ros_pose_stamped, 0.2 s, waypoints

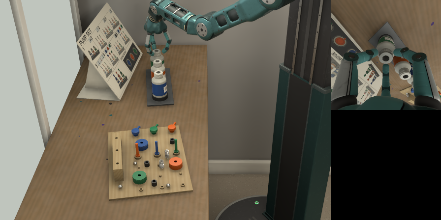R 199 -596 133, 0 0 -100, 15 99 0, 44, tips 0 -30 152, 26 15 152, -27 15 153. Base. Camera 1084 1072 1094, -40 -73 -56, -86 51 -5
pose: {position: {x: 0.1993, y: -0.5963, z: 0.1334}, orientation: {x: 0.076, y: 0.997, z: -0.001, w: 0.002}}
gripper: {position: 0.0437}
thumb: {thumb_x: 0.0000, thumb_y: -0.0299, thumb_z: 0.1522}
index: {index_x: 0.0259, index_y: 0.0150, index_z: 0.1522}
middle: {middle_x: -0.0265, middle_y: 0.0153, middle_z: 0.1529}
base: {forward: 0.0000, left: 0.0000, turn_left: 0.000}

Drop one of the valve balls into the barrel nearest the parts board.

pose: {position: {x: 0.2043, y: -0.5869, z: 0.1563}, orientation: {x: 0.076, y: 0.997, z: -0.001, w: 0.002}}
gripper: {position: 0.0405}
thumb: {thumb_x: 0.0000, thumb_y: -0.0279, thumb_z: 0.1522}
index: {index_x: 0.0239, index_y: 0.0139, index_z: 0.1522}
middle: {middle_x: -0.0235, middle_y: 0.0133, middle_z: 0.1519}
base: {forward: 0.0001, left: 0.0000, turn_left: 0.000}
